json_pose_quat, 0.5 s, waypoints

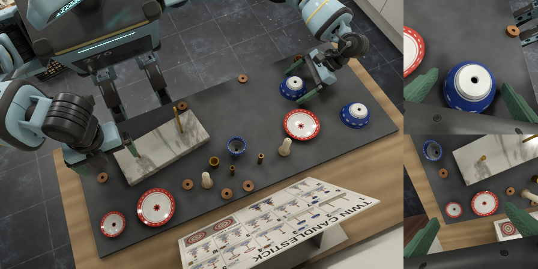R 542 -82 248, 0 0 -100, 0 100 0, 110. L 423 509 31, -12 -69 -71, -99 17 0, 106. Base. Camera 886 70 916, -43 9 -90, 37 92 -8
{"right": {"position": [0.542, -0.082, 0.248], "rotation": [0.000, 0.000, 1.000, 0.000], "gripper": 0.110}, "left": {"position": [0.423, 0.509, 0.031], "rotation": [0.292, 0.597, -0.707, 0.243], "gripper": 0.106}, "base": [0.000, 0.000, 0.000]}

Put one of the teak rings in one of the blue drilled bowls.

{"left": {"position": [0.423, 0.510, 0.030], "gripper": 0.075}}
